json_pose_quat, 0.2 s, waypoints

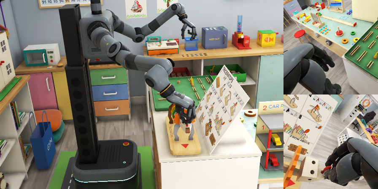R 488 -814 187, 7 -1 -100, 94 -32 7, 1, tips 17 38 124, 25 60 125, 6 50 122, -14 42 57. L 632 274 255, -21 -24 -95, -92 36 12, 42, tips 17 -17 124, 26 -76 125, 6 -76 124, -13 -40 66. Base. Camera 344 -1961 814, -2 92 -40, 100 0 -6
{"right": {"position": [0.488, -0.814, 0.187], "rotation": [0.026, 0.813, 0.582, 0.028], "gripper": 0.001, "thumb": [0.017, 0.038, 0.124], "index": [0.025, 0.060, 0.125], "middle": [0.006, 0.050, 0.122], "ring": [-0.014, 0.042, 0.057]}, "left": {"position": [0.632, 0.274, 0.255], "rotation": [0.159, 0.563, -0.810, 0.039], "gripper": 0.042, "thumb": [0.017, -0.017, 0.124], "index": [0.026, -0.076, 0.125], "middle": [0.006, -0.076, 0.124], "ring": [-0.013, -0.040, 0.066]}, "base": [0.000, 0.000, 0.000]}

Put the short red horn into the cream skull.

{"right": {"position": [0.489, -0.813, 0.187], "rotation": [0.026, 0.812, 0.582, 0.023], "gripper": 0.000, "thumb": [0.020, 0.048, 0.121], "index": [0.024, 0.050, 0.121], "ring": [-0.013, 0.042, 0.056]}, "left": {"position": [0.633, 0.274, 0.255], "index": [0.027, -0.076, 0.125], "middle": [0.006, -0.077, 0.124]}}
